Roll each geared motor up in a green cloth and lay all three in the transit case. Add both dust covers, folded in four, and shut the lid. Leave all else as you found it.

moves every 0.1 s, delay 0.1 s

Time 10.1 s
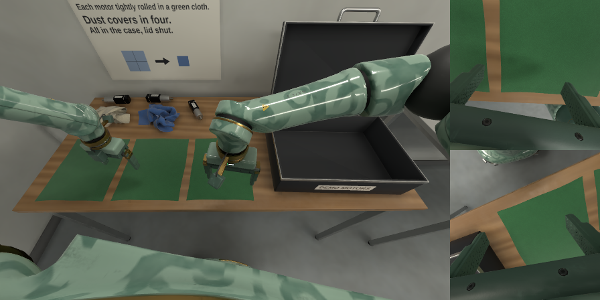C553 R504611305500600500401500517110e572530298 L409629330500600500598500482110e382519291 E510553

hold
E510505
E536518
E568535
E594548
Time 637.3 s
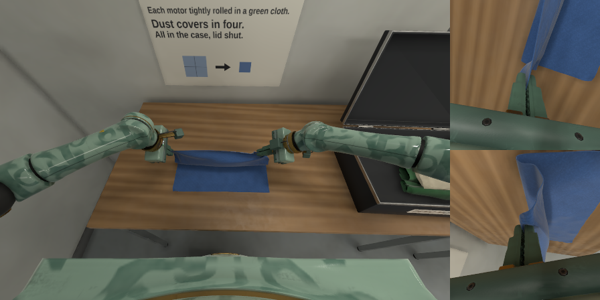C554 R532633342439576523500529404002e614563282 L450629342510594532500532405002e388575276 E500554

R499490514493500502500 L500488516490500500500
R500491513494500502500 L500490514491500500500
R500492513494500502500 L500490514492500500500
R500493513494500501500 L500491515492500500500
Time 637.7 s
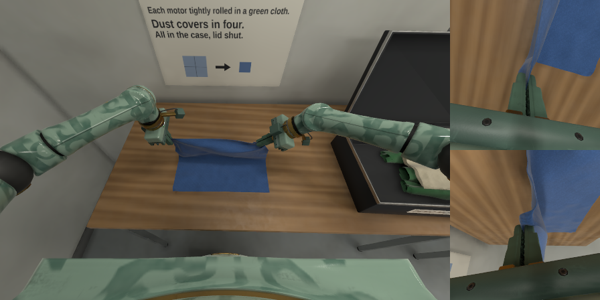C554 R531629349437576514499518402002e609562287 L450623349510598517499517401002e394571286 E500554

R500494511495500501500 L500492513492500500500
R500495507497500501500 L500494508495500500500
hold
hold
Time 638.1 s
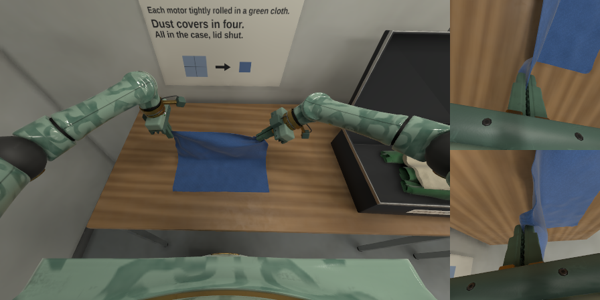C554 R531627353436576510499512401002e605562290 L450621354510599508499508400002e400568292 E500554

hold
hold
hold
L500500499499500500500
hold
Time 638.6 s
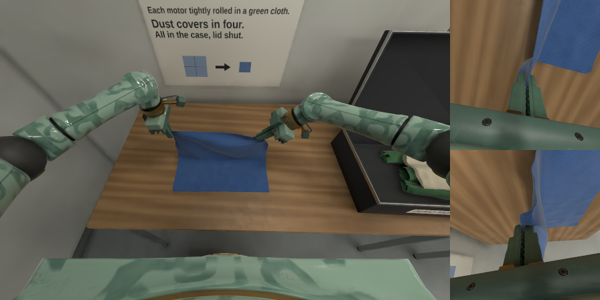C554 R531627353436576510499512401002e605562290 L450621354510599508499508400002e400568292 E500554

hold
hold
R500505498502500500500 L500505496503500500500
R501511495505500500500 L499511493507500500500
R501513493507499500500 L499514491508500500500
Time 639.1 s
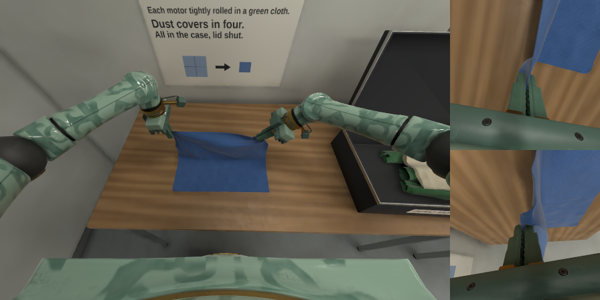C554 R531628353436576511499513401002e605562290 L450622353510599509499509400002e400568291 E500554

R501512493507500499500e507504493 L500513490508500500500
R500512490508500499500e509502492 L500515486510499500500
R500511487509500499500 L499517481512500500500
R500511484509500499500 L499516478514500500500
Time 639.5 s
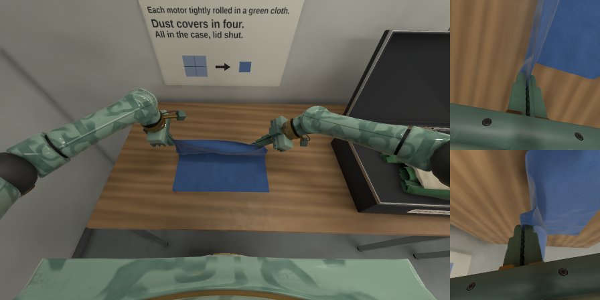C554 R531633349436575518500524403002e608564286 L450628349510597522500522402002e394573284 E500554

R501511484509501498500 L500516479514500500500
R501513483510501498500 L500517479513500500500
R500513483510501498500 L500517479512501500500
R500513482509500498500 L500517478512501500500
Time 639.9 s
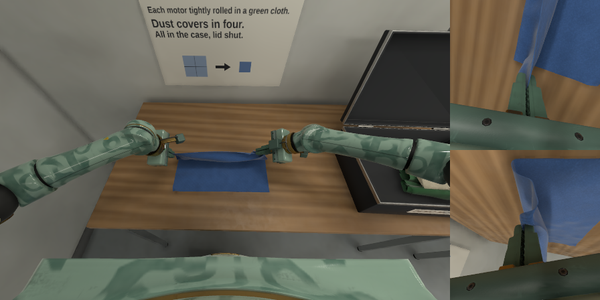C554 R532638343438573529500537407002e613566282 L450635340509591541500541409002e388578273 E500554

R500513482509500498500 L500517479512500500500
R500513483509501499500 L500516481511500500500
R501512484508501499500 L500514484509500500500
R501512485507501498500 L500513485508500500500
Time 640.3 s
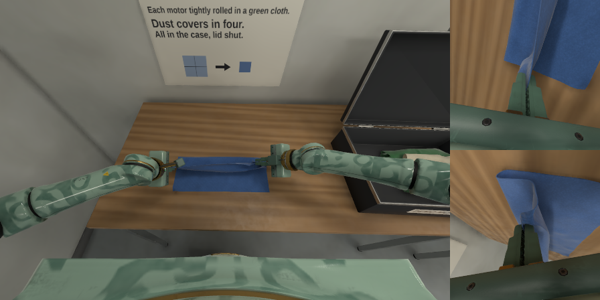C554 R531644335440570539500549413002e615572275 L450642332510583555500556417002e384583263 E500554

R500512486507501498500 L500512485508500500500
R500509488505501498500 L500509487506500500500
R501506491 L500506490504500500500
R501506493501501499500 L500505492503500500500
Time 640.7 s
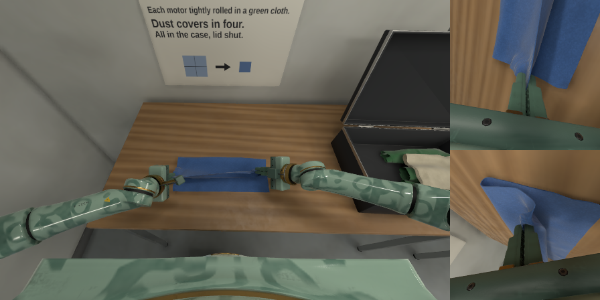C554 R531648329442567546500556417002e616580266 L450647326510576564500564423002e384586256 E500554

R500506493501501499500 L500505493
R500505492501501499500 L500505492502500500500
R500504493 L500505493503500500500
R500503495 L500503495
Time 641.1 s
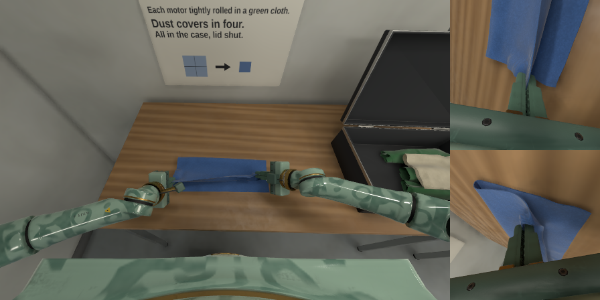C554 R531651326443568547500557418002e616583262 L450650323510574566500567425002e384587253 E500554

hold
hold
hold
R500500499504496497500 L499500499
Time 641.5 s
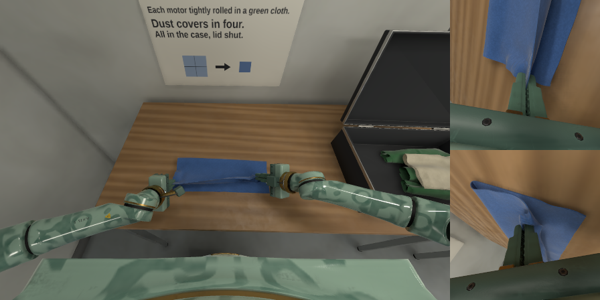C554 R531652325444567548500557418002e616583261 L450651321510573567500568426002e384588252 E500554

R500500498508492494500
R500500498509490492500 L500500498
R501500498509490492500 L500500498
R501501498509490492500 L500501498
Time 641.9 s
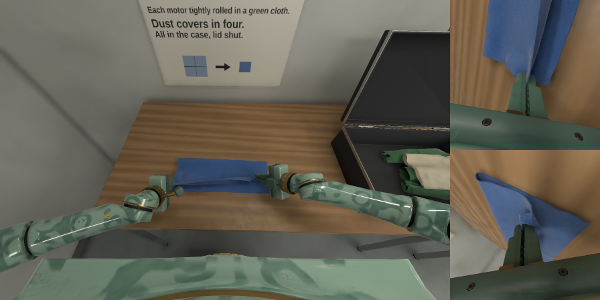C554 R531652324444567548514565425002e616583261 L450651321510573567500568426002e384588252 E500554

R500501498508490493500
R500500498508490493500 L500500498
R501500498509490493500 L499500498
R501501497509490492500 L499500498501501500500
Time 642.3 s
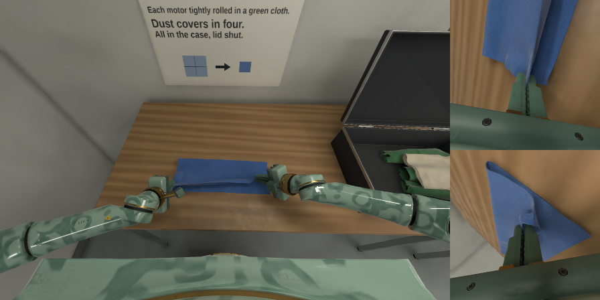C554 R531652324444567548531572438002e616582263 L450651320510573567500568426002e384588251 E500554

R501500498509490492500 L500500498
R501500498508490492500 L499500498
R501501498508491493500 L499500498
R501501498505494495500
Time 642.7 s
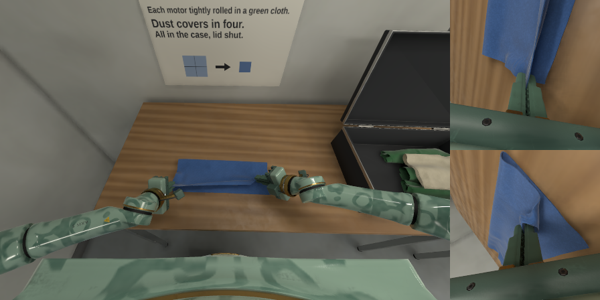C554 R531652323443567549547574453002e617581264 L450651320511573568499568427002e383588251 E500554

hold
hold
hold
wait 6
R502499500500501500510 L500498500500500500510
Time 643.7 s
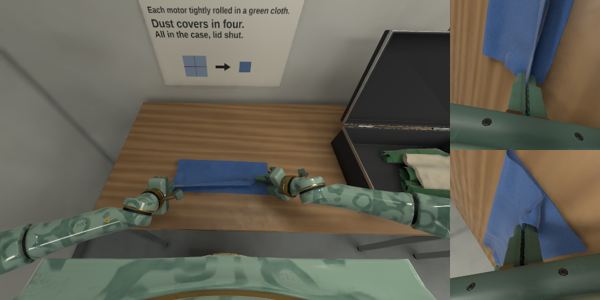C554 R531652322443567548551575457002e617580264 L450651319511573568499568427002e383588250 E500554

R502497500500501500516 L499497500500500500517
R501496500 L499496500
R499495500 L499496500
hold
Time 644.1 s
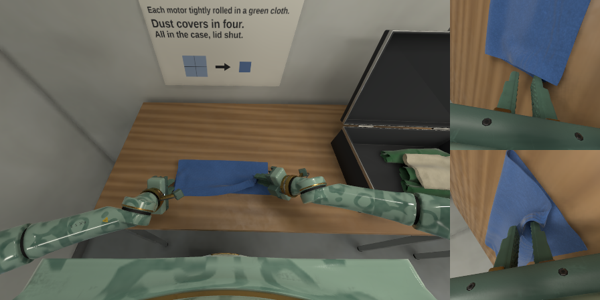C554 R531651322444567549551575457018e617580264 L450650319511573568499568427019e383587250 E500554

R500498500 L499498500
hold
R501498499 L499499500
R503497496 L496499499
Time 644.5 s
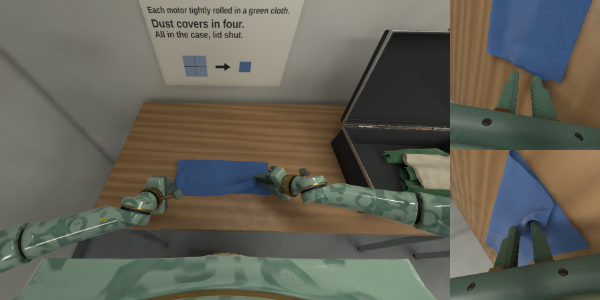C554 R531651322444567549551574457018e617579264 L449650319511573568499568427019e382587250 E500554

R506496493 L492499497
R508495492 L490499496
R509494492500500500506 L489498497500500500505
R508492492498499498500 L491493497496500500500
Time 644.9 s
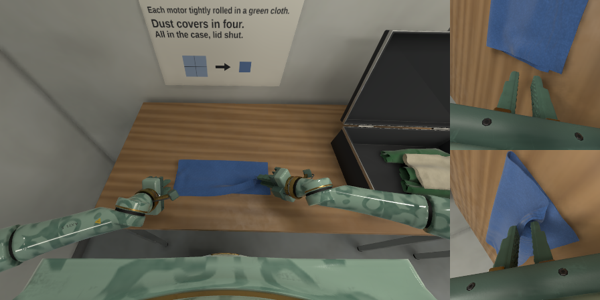C554 R534649320444567549551574457021e620578262 L446649318511573568499568427020e380585249 E500554

R508489492496500496504 L493488496493499500505
R507486493496500495500 L495485496491500499500
R507486492496500495505 L495485495491500499504
R507486493495500496500 L494485495491500500500
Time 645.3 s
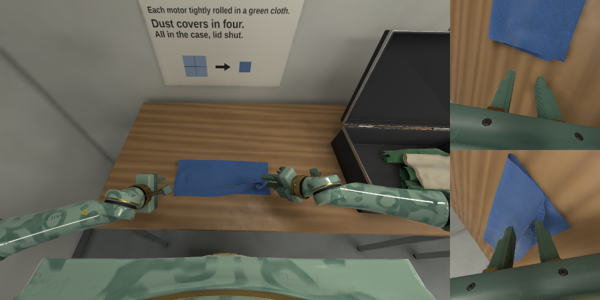C554 R537644317448572546555569454033e623572262 L443644317511579560500560420033e377580250 E500554

R506486493496500496500 L495486496491500500500
R504491496497500497500 L497491498
hold
hold
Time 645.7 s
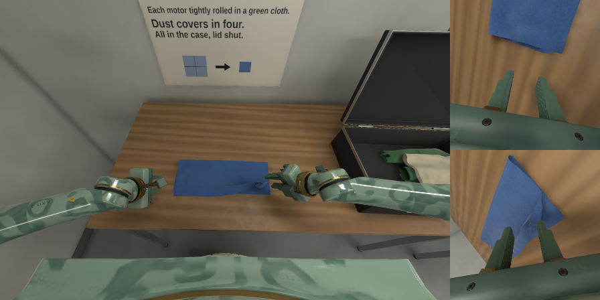C554 R540639314451577542558564450033e626567263 L441640315511585552500553415033e374575252 E500554

L500499500
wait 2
R498500499497500496500
R496501499493501492497
R495501499491501490500
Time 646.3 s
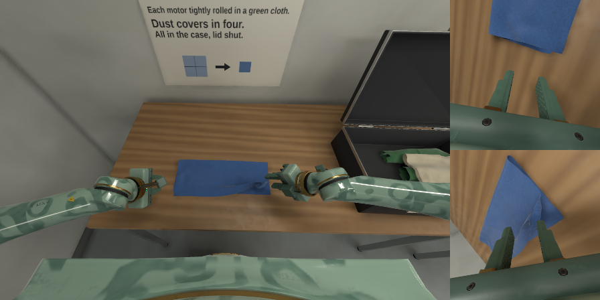C554 R539640314453578540560562449033e625567264 L441640315511584552500553415033e374575252 E500554

R496501499491501490500
R496501498491501490500
R496500498491501490500
R496500499491501490500
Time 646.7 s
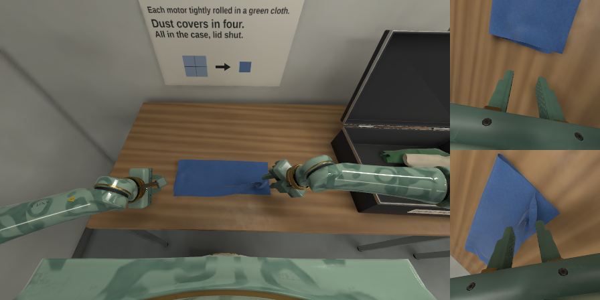C554 R538640314466589530566546441030e620566273 L441640315511584552500553415033e374575252 E500554

R496500499491500490500e482494525
R496500498491501490497
R496500499491501490500
R496499498490501490500
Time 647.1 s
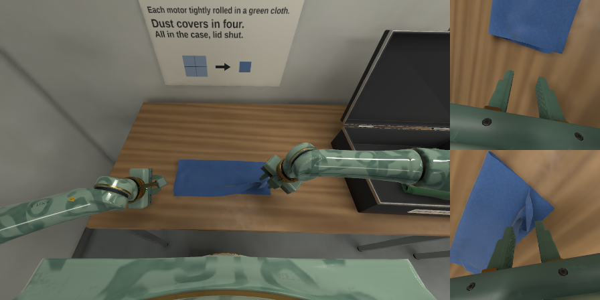C554 R536640313480596518571527435027e613565282 L441640315511584552500553415033e374575252 E500554

R496499498491501490500
R496499499491501490500
R496499499491501490500
hold
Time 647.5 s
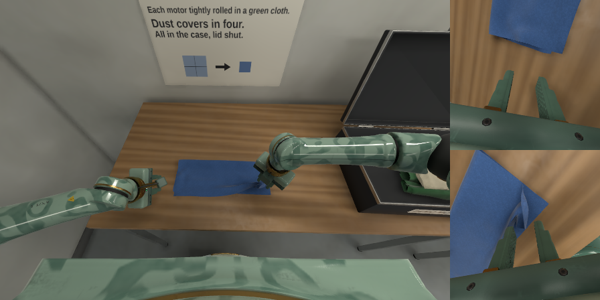C554 R534640313494600505573508432027e604563291 L441640315511584552500553415033e374575252 E500554

hold
hold
R500507499500500500500
R500514500500500499497
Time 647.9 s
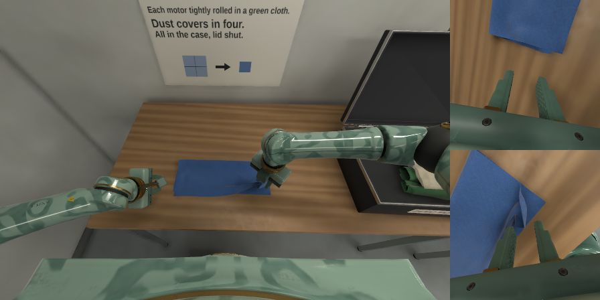C554 R534640313499600500573501431027e600562294 L441640315511584552500553415033e374575252 E500554

R500516500
R501515500500500500500
R501515500
R500514500500500500500
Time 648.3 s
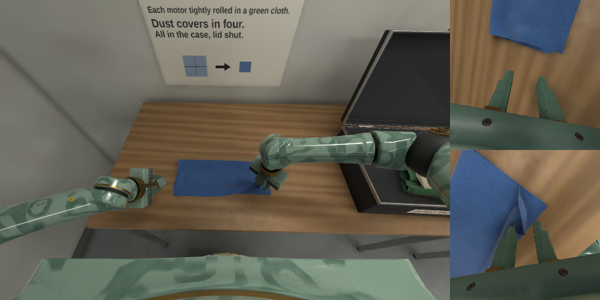C554 R534646313500600500573500431024e599565293 L441640315511584552500553415033e374575252 E500554

R500509500
R500503500
hold
R501500499500500500493
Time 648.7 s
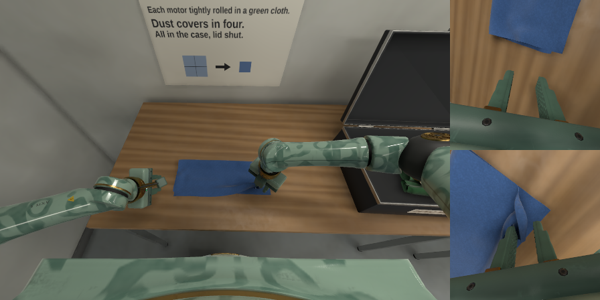C554 R534650313500600500573500431024e598568293 L441640315511584552500553415033e374575252 E500554

hold
hold
R500499500500500500495
hold
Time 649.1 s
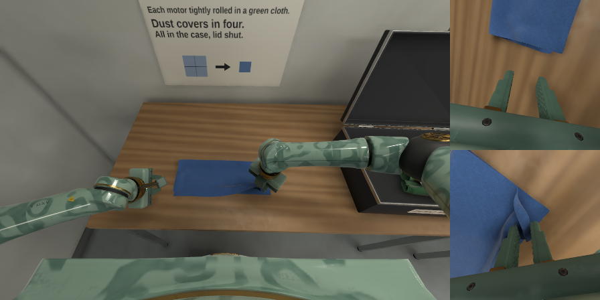C554 R534651313500600500573500431017e598568293 L441640315511584552500553415033e374575252 E500554

hold
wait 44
R500500500500500500495
hold
hold
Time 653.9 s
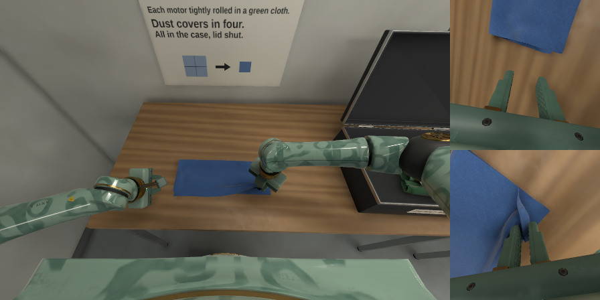C554 R534651313500600500573499431004e598568293 L441640315511584552500553415033e374575252 E500554

R500500499500500500497
hold
hold
R500499500
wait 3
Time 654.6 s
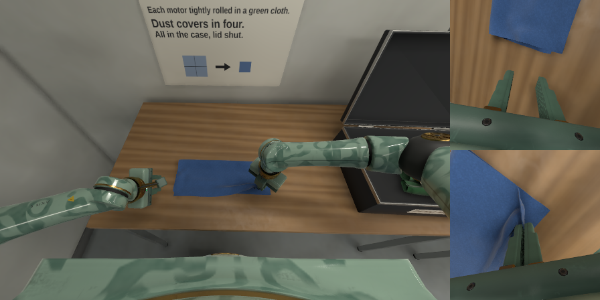C554 R534650313500600500573499431002e598568293 L441640315511584552500553415033e374575252 E500554

R501500499502496504500
R502500498504493509500
R502500497505491511500
R502499498505490511500
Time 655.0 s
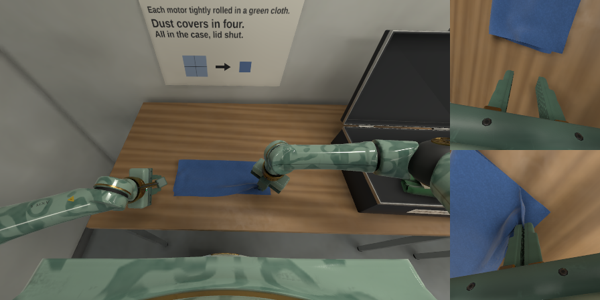C554 R535651312492600503577508436002e601568290 L441640315511584552500553415033e374575252 E500554

R502499497505490511500
R502499497505491511500
R503500497505491511500
R503499497505491512500
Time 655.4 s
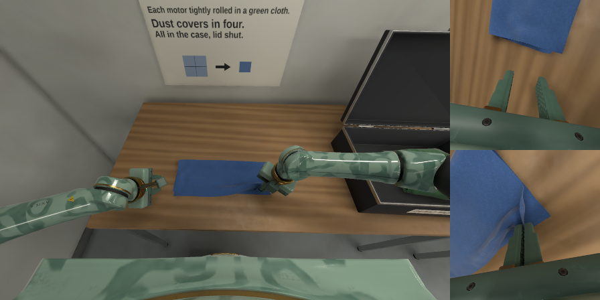C554 R535650311476597508582525449002e610569283 L441640315511584552500553415033e374575252 E500554

R502499497504491512500
R502499497504491511500
R502501497504491511500
R502502498505490511500
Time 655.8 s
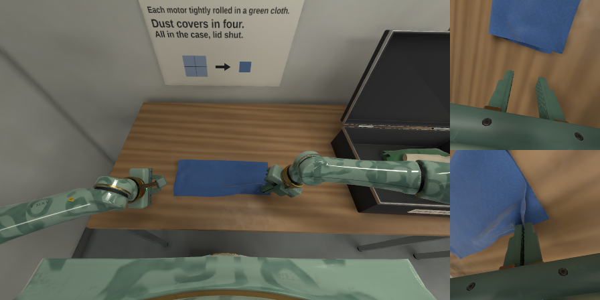C554 R536650310459591509583541462002e616568276 L441640315511584552500553415033e374574252 E500554

R502502498505490511500
R502502497504491511500
R503502497504491511500
R503502497505490511500
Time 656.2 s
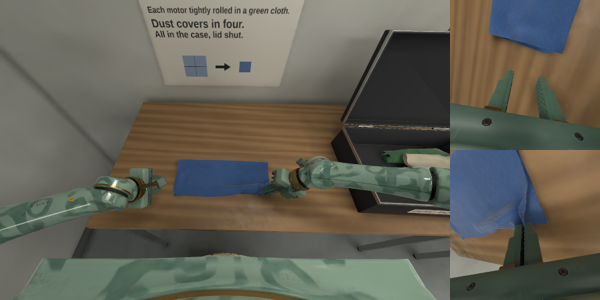C554 R537651309444582508579556476002e620568272 L441640315511584552500553415033e374575252 E500554

R503501498505490511500
R502501498505490511500
R502502497505491511500
R502502497505491510500
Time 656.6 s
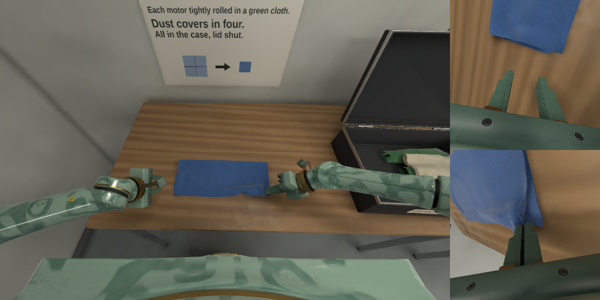C554 R538652308430572504571570491002e621570268 L441640315511584552500553415033e374575252 E500554

R501500498503494506500
R500499499
hold
hold
R500498499501500501510
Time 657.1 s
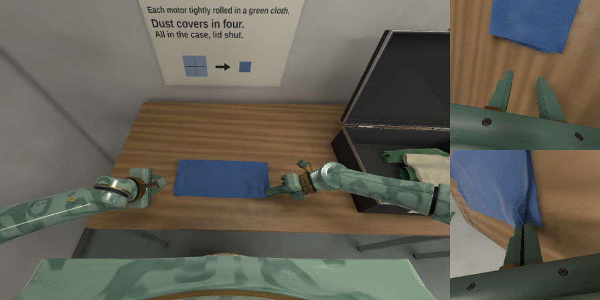C554 R539652307425566501566575498002e621574264 L441640315511584552500553415033e374575252 E500554

R500497499501500501511e501502495
R501497499500500500500e501502496
R501498500
R501499500
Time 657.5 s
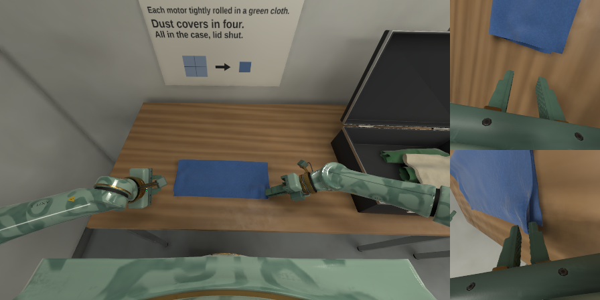C554 R539652307425566502566575499013e621574263 L441640315511584552500553415033e374575252 E500554

R502499500 L500499500499499500503
R506498500500500500503 L503498499498494498500
R510497500 L507496497497488496500
R511497500e504500492 L509495497496485496500e508509507
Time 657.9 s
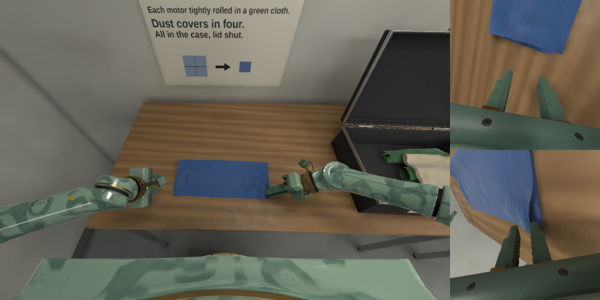C554 R540651307425566502566575498016e622574262 L442639315510585552504551414036e375575252 E500554

R511496500500500499506e503500492 L508495497495485496505
R510492501500500494500e506491499 L508494497495485496500
R509487503501500490506e508482505 L508495496495485496503
R509484503501500487500 L508495497496484496500
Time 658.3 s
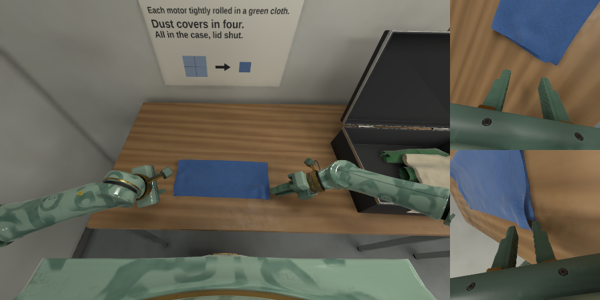C554 R545649308427569502569573498022e624572260 L445637314505588547526545414041e378579255 E500554

R508484504500500487506 L509495497496484496504
R499486511500500487500 L511496496495484496500
R489489519500500487507 L513497496495485496504
R484489523499500487500 L514498497495484496500
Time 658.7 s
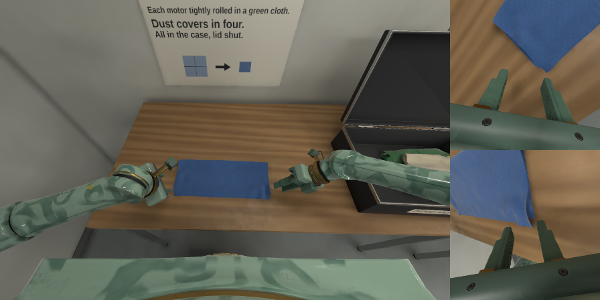C554 R547643311441581503581559499034e626565264 L449635312500591542548537420048e383585258 E500554

R483489523499500487507 L515499498495484496504
R484489523499500487500 L515499497496484496500
R484489523499500487507 L515498496496484496504
R484489523500500486500 L515498496495484496500
